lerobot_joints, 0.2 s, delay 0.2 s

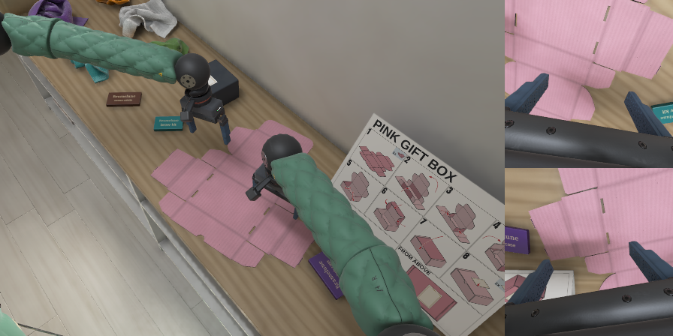R joints 98 45 -114 106 -89 71 -125, 762 -217 129, 0 0 -100, -7 100 0, 110. L joints 88 34 -97 96 -87 73 -111, 810 60 154, -3 -18 -98, -15 97 -17, 110. Torso joints 801. Base. Camera 310 -502 1037, 45 36 -82, 63 -78 0
{"right_j1.pos": 98.3, "right_j2.pos": 45.3, "right_j3.pos": -113.7, "right_j4.pos": 105.6, "right_j5.pos": -89.5, "right_j6.pos": 70.9, "right_j7.pos": -124.7, "right_grip.pos": 100, "left_j1.pos": 87.6, "left_j2.pos": 34.3, "left_j3.pos": -96.9, "left_j4.pos": 95.9, "left_j5.pos": -86.9, "left_j6.pos": 73.5, "left_j7.pos": -111.2, "left_grip.pos": 100, "t1.pos": 801.2, "forward.pos": 0.0, "left.pos": 0.0, "turn_left.pos": 0.0}

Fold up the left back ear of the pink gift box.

{"right_j1.pos": 98.3, "right_j2.pos": 45.2, "right_j3.pos": -114.1, "right_j4.pos": 105.5, "right_j5.pos": -89.5, "right_j6.pos": 70.5, "right_j7.pos": -124.7, "right_grip.pos": 100, "left_j1.pos": 86.9, "left_j2.pos": 33.1, "left_j3.pos": -96.7, "left_j4.pos": 94.8, "left_j5.pos": -92.2, "left_j6.pos": 78.3, "left_j7.pos": -113.7, "left_grip.pos": 100, "t1.pos": 803.1, "forward.pos": 0.0, "left.pos": -0.2, "turn_left.pos": 0.0}
